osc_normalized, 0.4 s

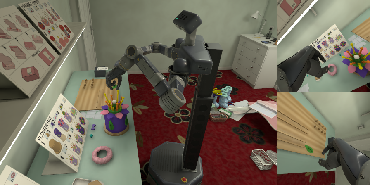R 584 -262 1015, -3 -32 -95, 100 -7 -1, 8, tips 15 30 125, 16 64 126, 6 44 74, -10 41 66, -22 39 60. L 430 360 1219, 0 0 -100, -97 -25 0, 6, tips 15 -31 124, 16 -62 125, 6 -43 74, -10 -40 66, -21 -39 59. Base. Camera 131 1192 1730, 16 -84 -53, -98 -19 0

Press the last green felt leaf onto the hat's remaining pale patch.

[0.351, -0.064, -0.567, -0.219, 0.017, -0.050, 0.83, 0.000, 0.000, 0.000, 0.000, 0.000, 0.000, 0.000, 0.000, 0.000, 0.000, 0.000, 0.000, 0.000, 0.000, 0.000, 0.000, 0.000, 0.000, 0.000, 0.000, 0.000, 0.85, 0.000, 0.000, 0.000, 0.000, 0.000, 0.000, 0.000, 0.000, 0.000, 0.000, 0.000, 0.000, 0.000, 0.000, 0.000, 0.000, 0.000, 0.000]
